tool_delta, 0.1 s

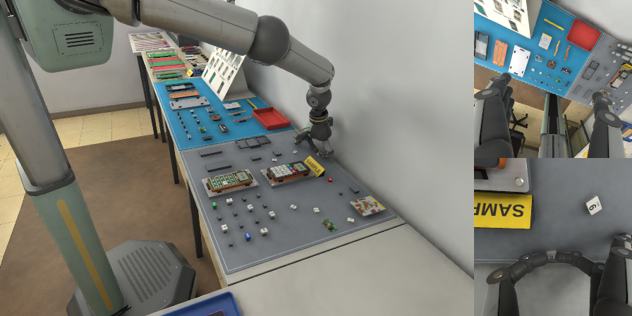R 298 551 846, 19 98 11, -47 -1 88, 10, tips 0 -16 129, 23 98 133, 0 11 131, -23 95 135. L -59 127 1158, 0 100 0, 65 0 -76, 126, tips 0 76 145, 23 -74 147, 0 -74 147, -23 -74 147. Base. Camera 557, 0 56 83, 100 0 0

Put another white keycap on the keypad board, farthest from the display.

R499499498501500500490t500502499i500500499m500497499r500503498 L500500500500500500500 B500500500
